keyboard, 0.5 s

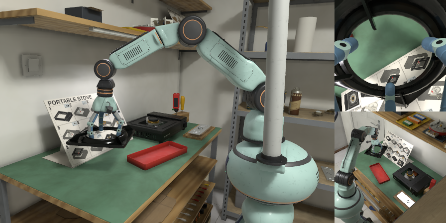R -245 289 872, -5 100 1, -100 -5 6, 100, tips 0 -58 146, 50 29 148, -50 29 148. Base. Camera 443, 1 22 98, 100 -4 0

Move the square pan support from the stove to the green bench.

> z42 B 0 17 0.0
